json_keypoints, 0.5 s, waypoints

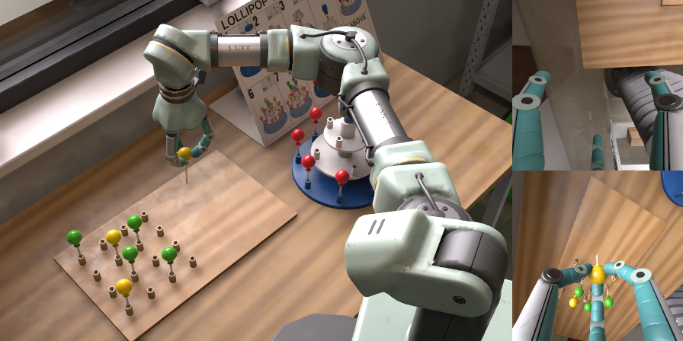R 497 -468 936, 0 0 -100, -85 53 0, 20, tips 0 -17 146, 16 9 146, -16 10 146. L 414 180 1103, 0 0 -100, 0 -100 0, 142, tips 0 82 147, 71 -41 147, -71 -41 147. Base. Camera 87 348 1887, 21 -64 -74, -95 -31 0
{"right": {"points": [496.2, -467.4, 1056.2, 513.6, -478.4, 936.3, 479.6, -457.3, 936.1], "thumb": [0.0, -16.8, 145.8], "index": [15.7, 9.3, 146.0], "middle": [-16.4, 9.5, 146.0]}, "left": {"points": [414.2, 180.1, 1223.2, 414.0, 99.1, 1103.1, 413.9, 261.2, 1103.2], "thumb": [0.0, 82.0, 146.6], "index": [71.1, -41.0, 146.5], "middle": [-71.1, -41.0, 146.5]}, "base": [0.0, 0.0, 0.000]}

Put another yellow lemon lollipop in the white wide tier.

{"right": {"points": [340.4, -614.3, 1098.0, 348.6, -623.6, 978.0, 332.3, -604.6, 978.0], "thumb": [0.0, -9.3, 142.7], "index": [5.8, 3.4, 141.2], "middle": [-6.0, 4.0, 141.0]}, "left": {"points": [414.5, 180.2, 1223.0, 414.2, 99.1, 1103.0, 414.2, 261.2, 1103.0]}}
